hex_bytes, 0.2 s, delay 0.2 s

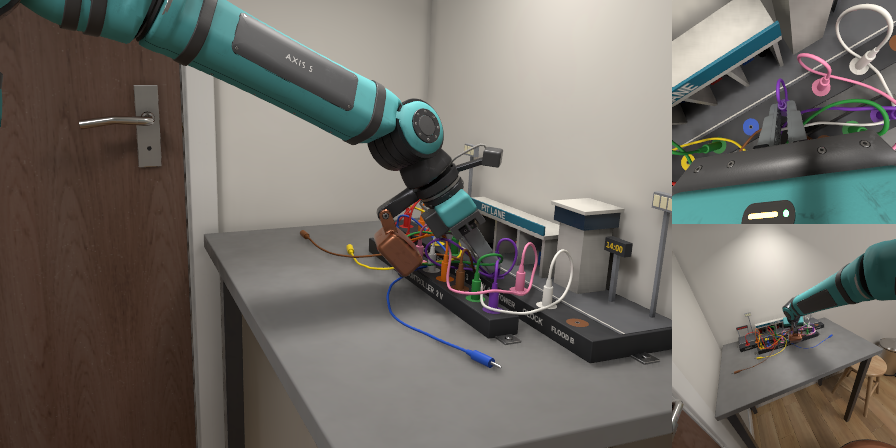R 228 290 918, 59 81 2, 3 0 -100, 10. Camera 342, 0 25 97, 100 -1 0

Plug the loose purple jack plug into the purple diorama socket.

8207FC7E3800800800FEE
